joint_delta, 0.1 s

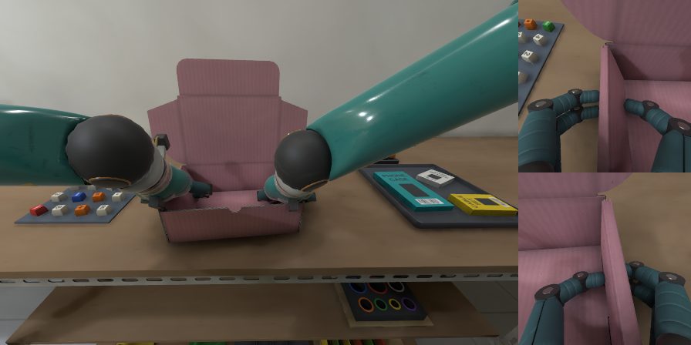R joints 86 30 -106 88 -148 59 14, 574 -54 9, 69 -1 -72, 5 -100 6, 6, tips 0 -7 127, 12 15 130, -12 16 129. L joints 60 47 -74 105 -160 73 -2, 547 169 33, 69 8 -71, 10 -99 -2, 29, tips 0 34 131, 12 -13 131, -12 -13 131. Torso joints 489. Base. Head 0 28. Camera 197 1 275, 88 0 -47, 0 -100 0

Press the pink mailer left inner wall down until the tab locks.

R478507494501440482532494t500502499i500495498m500496500 L503496500493498500499498t500498500i500501500m500504500 T498 B500500500
